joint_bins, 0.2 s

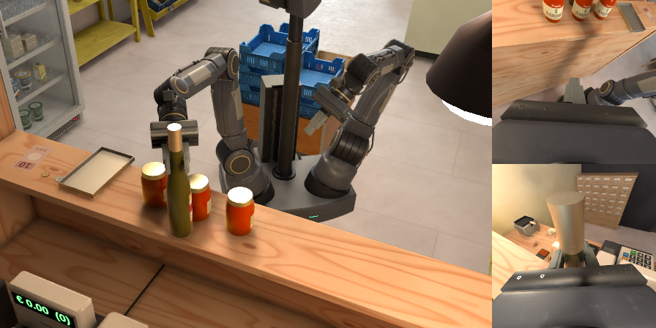R joints 81 -13 51 78 37 43 -48, 520 -413 1456, 94 -2 -34, -2 -100 0, 32. L joints -23 -8 23 97 11 65 -14, 283 -25 1371, 21 -67 -71, -85 -49 21, 0. Torso joints 594. Camera 1529 -449 2207, -79 15 -59, 17 98 2

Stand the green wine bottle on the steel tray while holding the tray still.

129 128 130 125 126 130 131 37 128 128 128 128 128 128 128 0 128
